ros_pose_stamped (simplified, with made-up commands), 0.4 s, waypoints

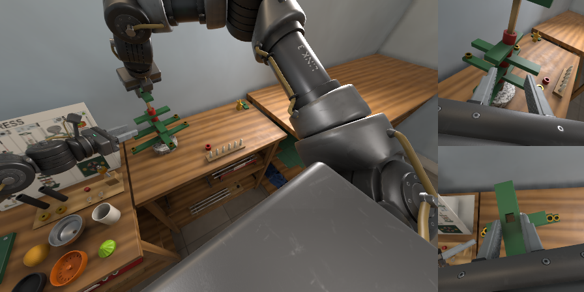R 679 -79 312, 57 7 -82, 12 -99 0, 29. L 628 24 214, 42 -85 -31, -90 -44 0, 43. Camera 115 -42 591, 54 -35 -76, -54 -84 0
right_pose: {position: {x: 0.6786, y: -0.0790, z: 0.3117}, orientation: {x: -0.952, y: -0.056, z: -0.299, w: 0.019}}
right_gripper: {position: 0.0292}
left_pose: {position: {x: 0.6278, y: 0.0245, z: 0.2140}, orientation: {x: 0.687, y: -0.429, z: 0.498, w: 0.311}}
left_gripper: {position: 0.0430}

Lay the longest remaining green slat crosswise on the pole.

right_pose: {position: {x: 0.6786, y: -0.0794, z: 0.3032}, orientation: {x: -0.952, y: -0.058, z: -0.300, w: 0.018}}
right_gripper: {position: 0.0182}
left_pose: {position: {x: 0.6279, y: 0.0246, z: 0.2139}, orientation: {x: 0.687, y: -0.429, z: 0.498, w: 0.311}}
